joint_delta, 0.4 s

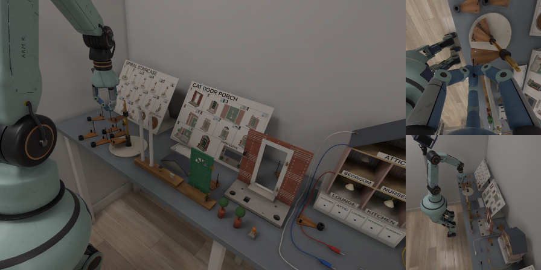R joints -27 1 124 -6 47 72, 313 156 1023, 1 -1 -100, 75 -66 2, 0, tips 0 -7 146, 7 4 146, -7 4 146. Torso joints 270. Base. Camera -152 -559 1418, 73 44 -52, 57 -82 10

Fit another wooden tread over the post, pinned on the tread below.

R506562537488399510499t500507496i490496494m509494495 B500500500
